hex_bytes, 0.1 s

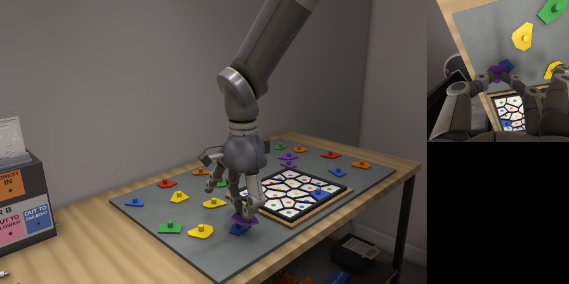R 50 403 716, 0 100 0, -43 0 90, 10, tips 0 -18 176, 30 117 164, 0 14 178, -30 111 168. Base. Camera 487, -1 32 95, 100 4 0

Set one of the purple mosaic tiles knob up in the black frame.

7568847F97FC7F55F8FFF800800800800800800800800800800800800800800800
